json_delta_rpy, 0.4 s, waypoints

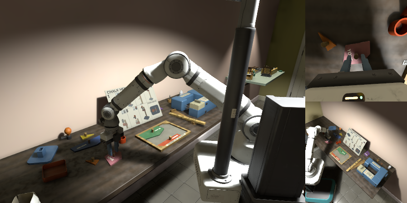R 113 623 41, 0 0 -100, 83 -55 0, 30. Base. Camera -663 365 618, 93 7 -36, 8 -100 1

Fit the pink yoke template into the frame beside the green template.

{"arm": {"position": {"x": 0.5, "y": 0.2, "z": -15.6}}}
